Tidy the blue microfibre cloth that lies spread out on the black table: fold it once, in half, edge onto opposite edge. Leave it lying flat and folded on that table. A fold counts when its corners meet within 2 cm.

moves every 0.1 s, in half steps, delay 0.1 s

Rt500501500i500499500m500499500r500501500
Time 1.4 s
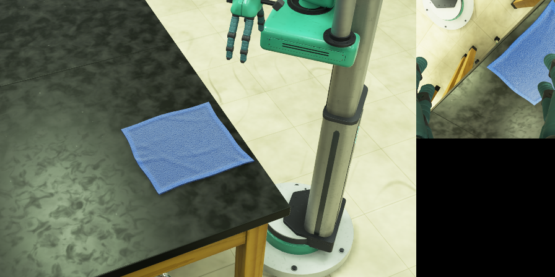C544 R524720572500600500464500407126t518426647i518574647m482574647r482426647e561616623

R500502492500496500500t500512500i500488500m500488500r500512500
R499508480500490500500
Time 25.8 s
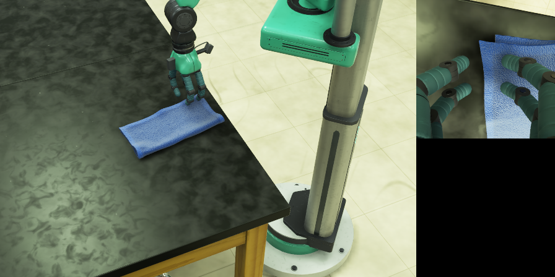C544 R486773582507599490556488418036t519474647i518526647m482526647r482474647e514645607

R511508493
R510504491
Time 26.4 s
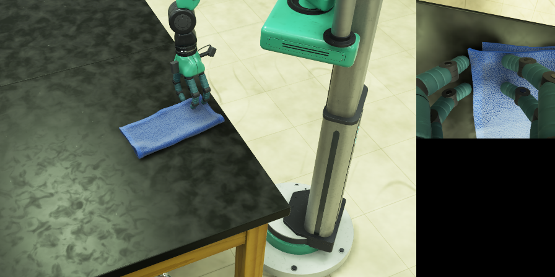C544 R489775579510598485556482419036t519474647i518526647m482526647r482474647e513646607

R509500489
R506500492
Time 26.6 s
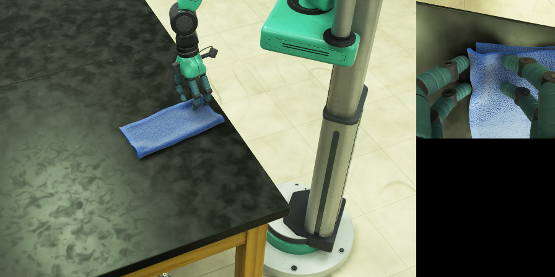C544 R490775578510598485556482419036t519474647i518526647m482526647r482474647e513646606

hold
R500498500
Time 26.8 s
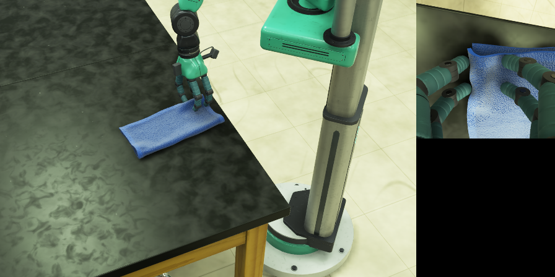C544 R491775577510598485556482419036t519474647i518526647m482526647r482474647e514646605

R494492510
R489482520502500501500
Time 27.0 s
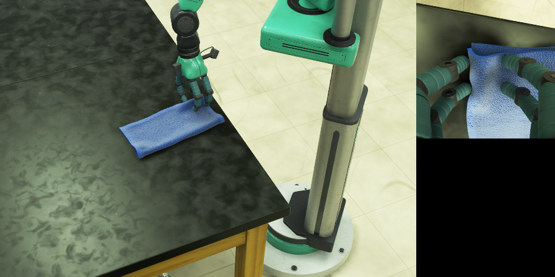C544 R491775577510598485556482419036t519474647i518526647m482526647r482474647e514646605

R481470530510500506500
R479460537518500512500
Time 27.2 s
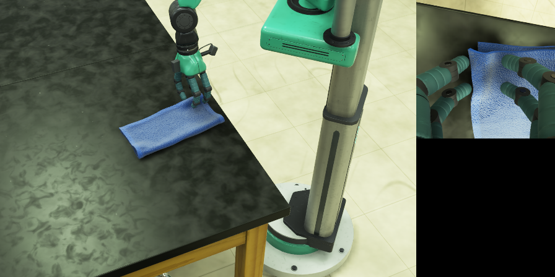C544 R490773579510598486556483419036t519474647i518526647m482526647r482474647e514645607

R477456537518500514500
R481456536516500512500
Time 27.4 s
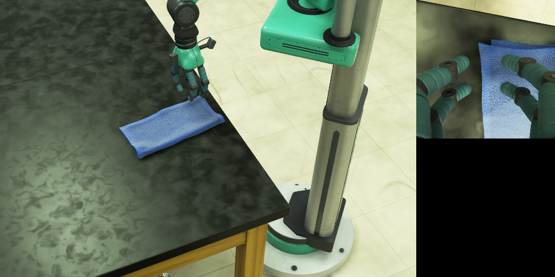C544 R487768584505600493557491418036t519474647i518526647m482526647r482474647e516642608

R485464529510500508500
R491476519507500504500
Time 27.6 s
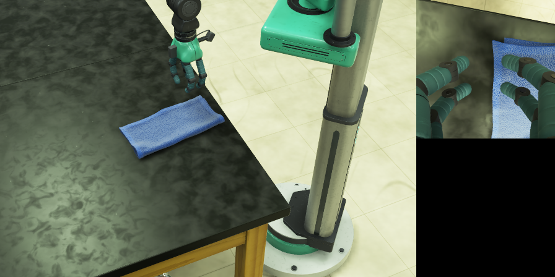C544 R485764587501600497557497418036t519474647i518526647m482526647r482474647e519639610

R496488507505500503500
R499496502
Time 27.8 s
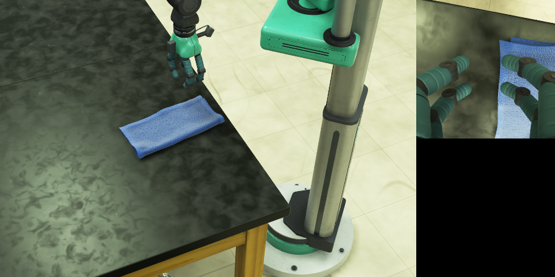C544 R484762589500600499557499418036t519474647i518526647m482526647r482474647e520637611

hold
hold
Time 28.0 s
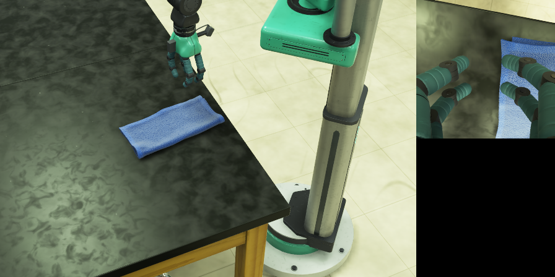C544 R484762589500600500557500418036t519474647i518526647m482526647r482474647e521636611

hold
R498486501t500489500i500511500m500511500r500489500
R495470504t500477500i500523500m500523500r500477500
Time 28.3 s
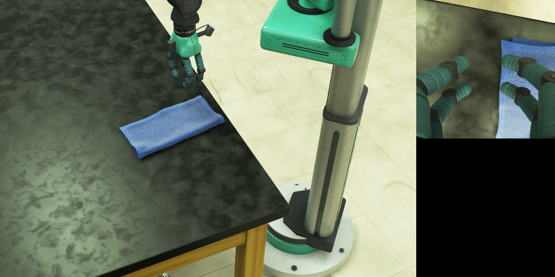C544 R484762589500600500557500418036t519474647i518526647m482526647r482474647e521636611

R490450509t500467500i500533500m500533500r500467500
R489438511t500463499i500537499m500538499r500463499
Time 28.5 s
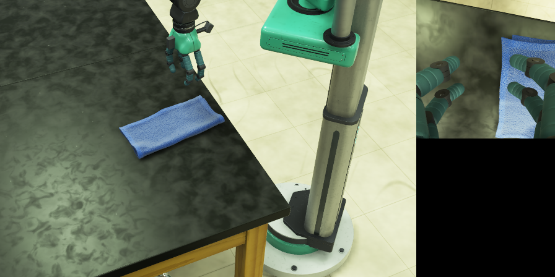C544 R483758590500600500557500418066t519458647i518540648m482540647r482459648e522635613

R487430512t500473499i500528499m500528499r500472499
R489430511t500486499
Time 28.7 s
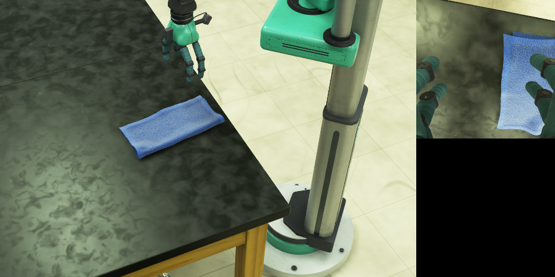C544 R482751591500600500557500418114t519434647i518564648m482565648r482436648e525632615

R489436511i500505499
R491444511
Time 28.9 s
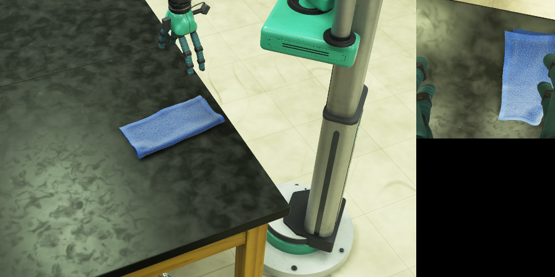C544 R481744592500600500557500418126t519426647i518574647m482574647r482426647e528629618

R493460506
R495476504
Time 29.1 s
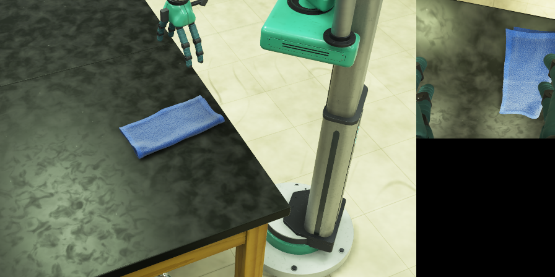C544 R480739593500600500557500418126t519426647i518573647m482574647r482426647e530627620

R496490501
R498496501
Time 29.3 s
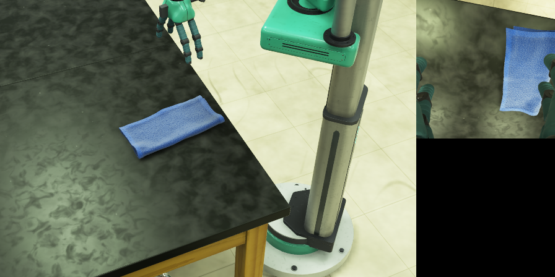C544 R480737593500600500557500418126t519426647i518574647m482574647r482426647e531626621

hold
hold
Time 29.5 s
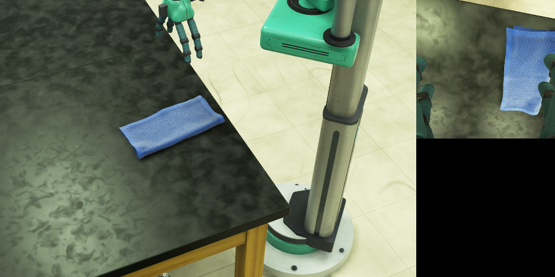C544 R479737593500600500557500418126t519426647i518574647m482574647r482426647e531626621

hold
hold
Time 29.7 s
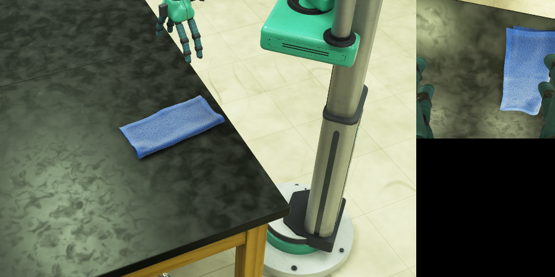C544 R480737593500600500557500418126t519426647i518574647m482574647r482426647e532626621

hold
hold
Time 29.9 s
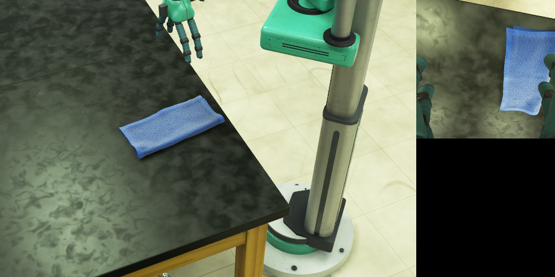C544 R480737593500600500557500418126t519426647i518574647m482574647r482426647e532626621

hold
hold
